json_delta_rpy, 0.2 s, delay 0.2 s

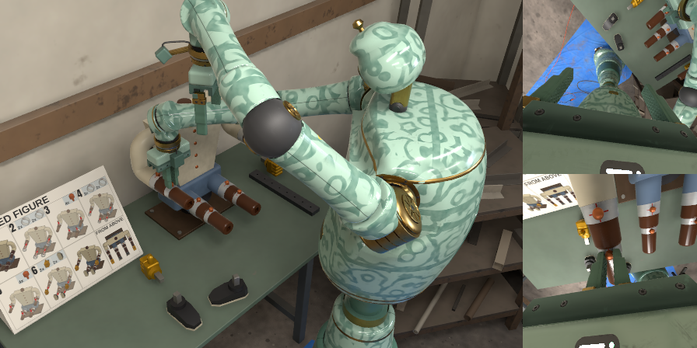R 570 -111 296, 0 0 -100, -56 -83 0, 12. L 402 84 656, 0 0 -100, 0 -100 0, 110. Base. Camera 145 1045 1268, 12 -78 -61, -99 -17 2

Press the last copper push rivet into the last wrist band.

{"right": {"position": {"x": 0.0, "y": 0.1, "z": -4.1}, "grip": 0.06}}
